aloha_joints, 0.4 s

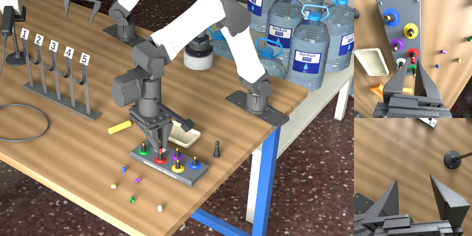R joints -51 -40 141 69 58 81, 240 -323 983, 50 21 -84, 70 -67 25, 75. L joints 8 25 87 68 89 -89, 442 292 923, 0 -1 -100, 99 -11 0, 20. Camera 1230 1157 1887, -56 -57 -60, -72 70 1
[0.132, 0.434, 1.523, 1.185, 1.561, -1.552, 0.27, -0.898, -0.691, 2.464, 1.197, 1.020, 1.417, 1.00]

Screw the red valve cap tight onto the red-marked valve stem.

[0.108, 0.559, 1.344, 1.238, 1.555, -0.784, 0.27, -0.898, -0.691, 2.464, 1.197, 1.020, 1.417, 1.00]
